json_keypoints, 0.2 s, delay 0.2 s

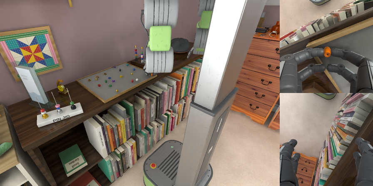R 252 -526 85, 0 0 -100, 91 41 0, 126, tips 18 -74 147, 18 74 147, -18 74 147, -18 -74 147. L 416 -129 16, 16 -7 -98, 42 91 0, 10, tips 18 14 129, 18 -12 129, -18 -8 128, -18 9 128. Base. Camera -303 665 549, 61 -57 -55, -69 -72 -3
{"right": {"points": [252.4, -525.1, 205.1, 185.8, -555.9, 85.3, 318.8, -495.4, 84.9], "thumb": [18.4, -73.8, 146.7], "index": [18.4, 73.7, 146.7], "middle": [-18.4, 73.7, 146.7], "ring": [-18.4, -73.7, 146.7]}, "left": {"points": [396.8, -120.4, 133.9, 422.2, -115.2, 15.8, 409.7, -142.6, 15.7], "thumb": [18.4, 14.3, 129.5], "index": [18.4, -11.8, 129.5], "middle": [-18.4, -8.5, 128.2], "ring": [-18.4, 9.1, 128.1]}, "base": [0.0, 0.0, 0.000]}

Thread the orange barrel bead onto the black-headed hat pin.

{"right": {"points": [252.3, -524.9, 205.2, 185.7, -555.7, 85.4, 318.7, -495.2, 85.0]}, "left": {"points": [396.7, -120.4, 134.0, 420.1, -119.8, 15.9, 411.8, -138.0, 15.9], "thumb": [18.4, 9.9, 128.0], "index": [18.4, -6.0, 127.9], "middle": [-18.4, -5.3, 127.5], "ring": [-18.4, 5.4, 127.4]}}
